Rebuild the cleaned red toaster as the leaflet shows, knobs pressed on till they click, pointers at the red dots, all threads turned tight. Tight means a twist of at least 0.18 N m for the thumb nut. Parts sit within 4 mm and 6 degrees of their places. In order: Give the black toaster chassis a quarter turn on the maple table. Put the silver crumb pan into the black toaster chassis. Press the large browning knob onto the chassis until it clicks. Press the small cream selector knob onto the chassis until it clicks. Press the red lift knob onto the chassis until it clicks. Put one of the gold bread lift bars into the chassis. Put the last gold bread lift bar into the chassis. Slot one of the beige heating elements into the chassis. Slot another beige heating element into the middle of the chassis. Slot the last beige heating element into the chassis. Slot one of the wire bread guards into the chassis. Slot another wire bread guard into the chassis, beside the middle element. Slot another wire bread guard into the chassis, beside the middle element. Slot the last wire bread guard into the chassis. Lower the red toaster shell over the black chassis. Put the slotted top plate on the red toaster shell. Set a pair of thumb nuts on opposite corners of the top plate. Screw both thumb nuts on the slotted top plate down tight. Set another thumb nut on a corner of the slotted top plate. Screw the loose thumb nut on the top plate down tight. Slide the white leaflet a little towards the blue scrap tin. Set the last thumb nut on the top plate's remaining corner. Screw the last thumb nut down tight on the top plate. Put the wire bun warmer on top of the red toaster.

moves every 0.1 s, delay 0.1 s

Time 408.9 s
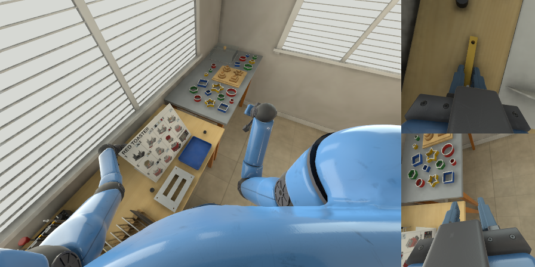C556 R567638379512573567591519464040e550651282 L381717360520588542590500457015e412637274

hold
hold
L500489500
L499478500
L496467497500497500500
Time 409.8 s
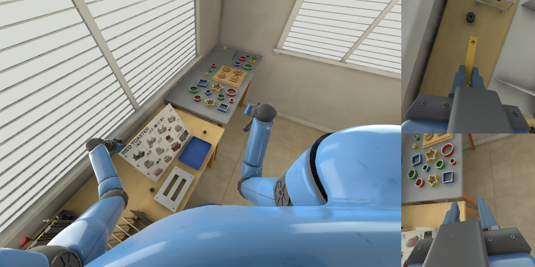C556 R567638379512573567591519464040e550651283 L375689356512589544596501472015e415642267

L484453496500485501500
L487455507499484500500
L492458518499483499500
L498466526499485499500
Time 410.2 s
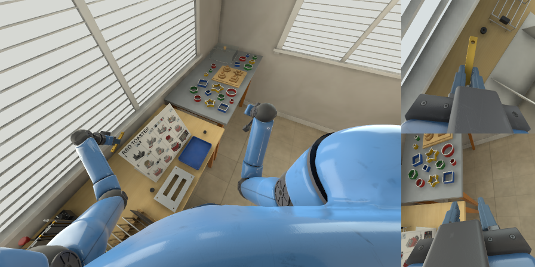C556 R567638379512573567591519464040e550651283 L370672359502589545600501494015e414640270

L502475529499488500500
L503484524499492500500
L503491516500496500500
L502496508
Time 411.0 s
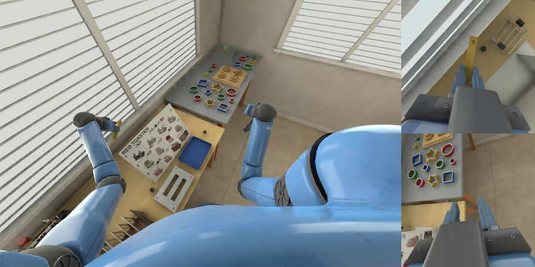C556 R567638379512573567591519464040e550651283 L371664370496590544600500507015e413634279

B499498505
B496494515
B494490527
B491487537
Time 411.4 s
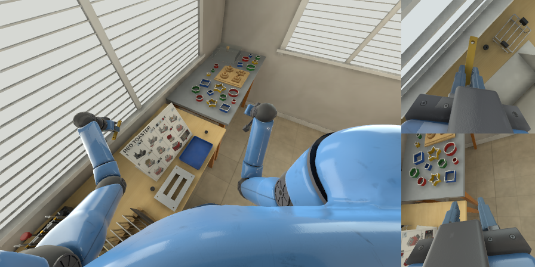C556 R567638379512573567591518464040e550651282 L371665370496590544600500507015e413634278

B489483547
B487480556
B487477563
B486475568
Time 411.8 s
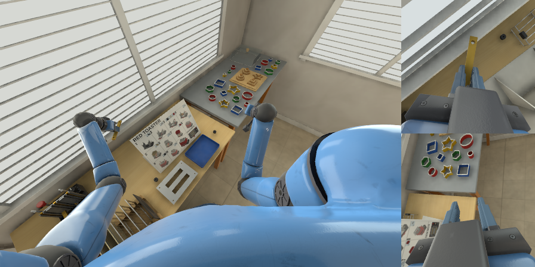C556 R567638379512573567591519464040e550651282 L371664370496590544600500507015e413635281

B484473573
B484473575
B484473576
B484473575
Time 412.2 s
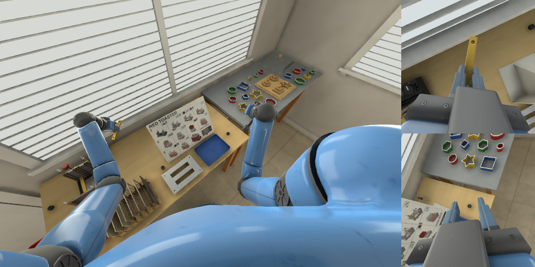C556 R567638379512573567591519464040e550651283 L371664370496590544600500507015e413634279

B484473574
B485475569
B486478563
B488480556
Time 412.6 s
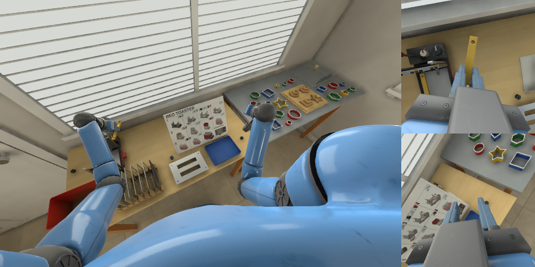C556 R567638379512573567591519464040e550651282 L371664370496590544600500507015e413635281

B490483548
B491486538
B493490528
B496494517
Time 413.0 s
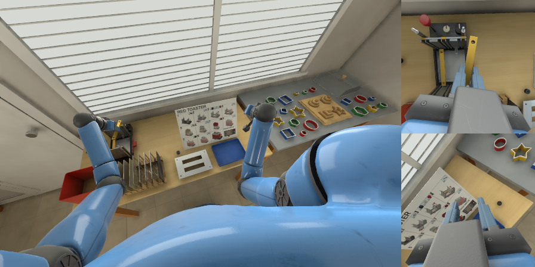C556 R567638379512573567591519464040e550651283 L371664370496590544600500507015e413635278

hold
hold
hold
hold
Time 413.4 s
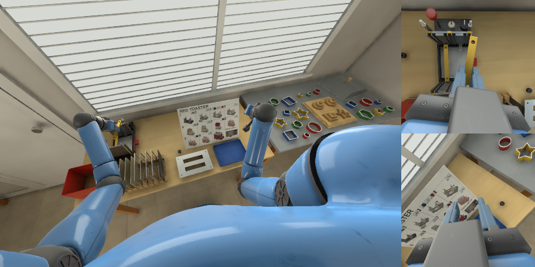C556 R567638379512573567591519464040e550651282 L371664370496590544600500507015e413634278

hold
hold
L494502501501497501500
L488507502503494501500
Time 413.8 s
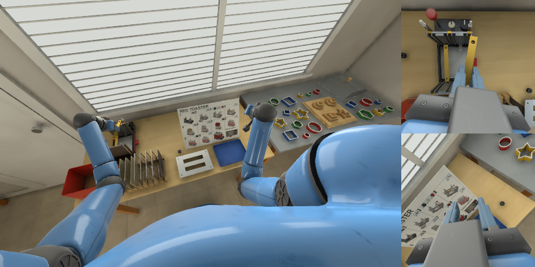C556 R567638379512573567591519464040e550651283 L369665370494589545599501510015e413634279

L488521503503491500500
L490535503502490500500
L495541502501492500500
L499541501500494500500
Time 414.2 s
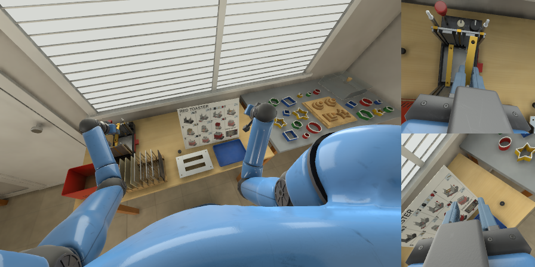C556 R567638379512573567591519464040e550651282 L366680371489588546597500523015e414636277

L501537501500496500500
L501531501500497500500
L501522500
L501514500
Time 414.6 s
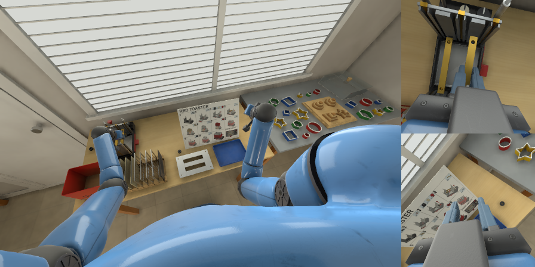C556 R567638379512573567591519464040e550651282 L366692372487588545596500527015e414636277

L501507500
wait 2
L500499499
hold
L499501500
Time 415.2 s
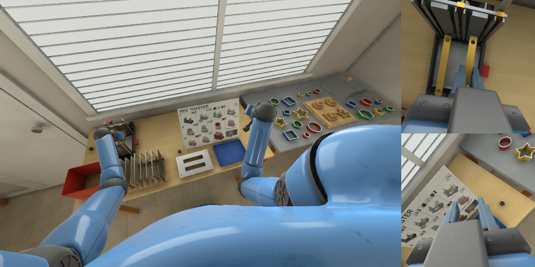C556 R567638379512573567591519464040e550651282 L366694372487588545596500526015e414636277

L499504500
L499507500
L499510500
L500511500
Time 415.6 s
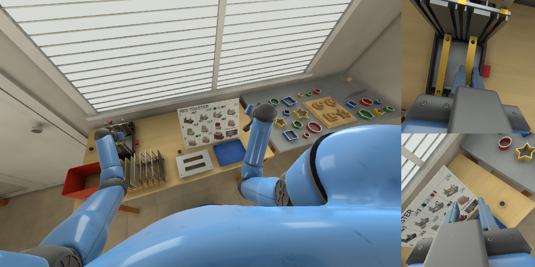C556 R567638379512573567591519464040e550651282 L366697372488588545596500526015e414636277

L500510500
L500507500
hold
hold
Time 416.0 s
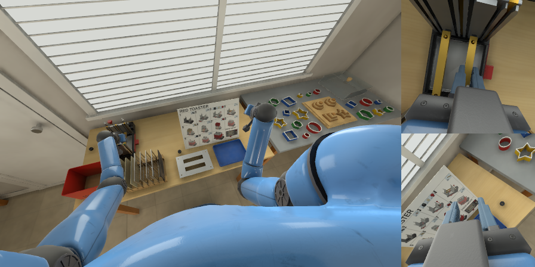C556 R567638379512573567591519464040e550651283 L366700372487588545596500526015e414635278

L500501499500500500510
hold
hold
hold
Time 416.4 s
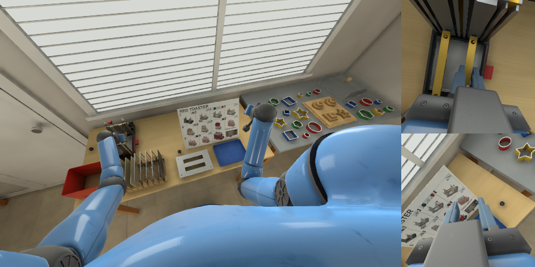C556 R567638379512573567591519464040e550651282 L366701372488588545596500526025e414635278

L500498500
L500490500
L500483500
L500482500
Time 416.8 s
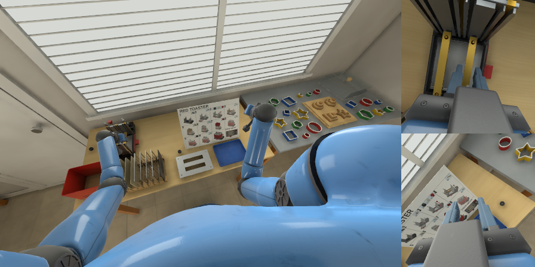C556 R567638379512573567591519464040e550651282 L366697372487588545596500526025e414636277

L501487500
L500493500
hold
L500499500
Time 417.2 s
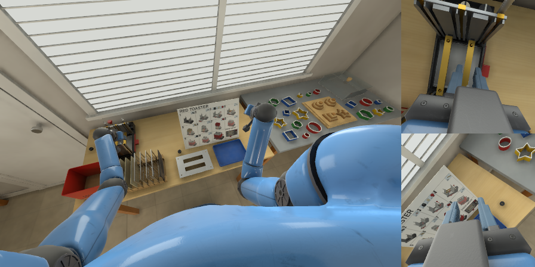C556 R567638379512573567591519464040e550651283 L366693372487588545596500526025e414636277

hold
R500499500
R500494500e500495500 L500495500e499494501
R500487500e500487500 L500487500e499486501
R500481499e500481500 L500480500e500481500
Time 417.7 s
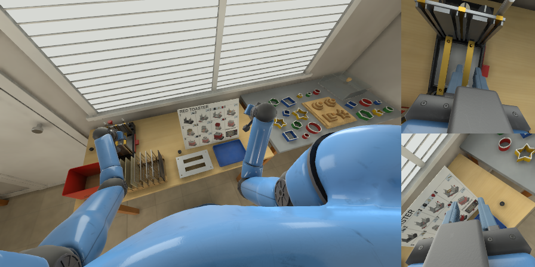C556 R567638379512573567591519464040e550652283 L366693372488588545596500526025e414637277

R500479499e500480500 L500479499e500480500
R500483499e500482499 L500483499e500481500
R500491500e500490498 L500491499e500489501
hold
